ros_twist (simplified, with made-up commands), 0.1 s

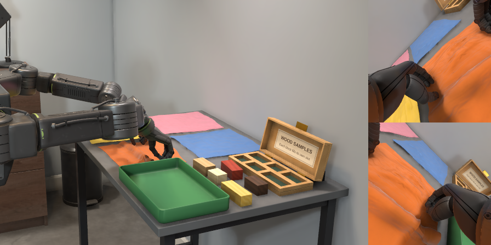R 618 95 811, 0 0 -100, 100 -9 0, 0, tips 14 45 97, 18 49 103, 3 48 102, -11 52 102, -23 54 92. L 630 275 813, 0 0 -100, -99 10 0, 20, tips 13 -20 104, 17 -52 105, 3 -53 105, -11 -52 103, -23 -54 92. Base. Camera -97 -1324 1412, 47 83 -29, 87 -49 2

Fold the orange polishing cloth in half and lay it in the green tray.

right_twist: {linear: {x: 0.020, y: 0.001, z: -0.001}, angular: {x: 0.00, y: 0.00, z: 0.00}}
right_gripper: {position: 0.014}
right_thumb: {thumb_x: -0.022, thumb_y: -0.158, thumb_z: 0.066}
right_index: {index_x: 0.001, index_y: 0.071, index_z: 0.030}
right_middle: {middle_x: 0.000, middle_y: 0.044, middle_z: 0.019}
right_ring: {ring_x: 0.000, ring_y: 0.037, ring_z: -0.001}
right_little: {little_x: -0.001, little_y: 0.031, little_z: 0.000}
left_twist: {linear: {x: 0.017, y: -0.003, z: 0.000}, angular: {x: 0.00, y: 0.00, z: 0.00}}
left_gripper: {position: 0.003}
left_thumb: {thumb_x: 0.000, thumb_y: 0.000, thumb_z: 0.000}
left_index: {index_x: 0.000, index_y: 0.000, index_z: 0.000}
left_middle: {middle_x: 0.000, middle_y: 0.000, middle_z: 0.000}
left_ring: {ring_x: 0.000, ring_y: 0.013, ring_z: 0.001}
left_little: {little_x: -0.002, little_y: 0.020, little_z: 0.001}
cmd_vel: {linear: {x: 0.000, y: 0.000}, angular: {z: 0.00}}
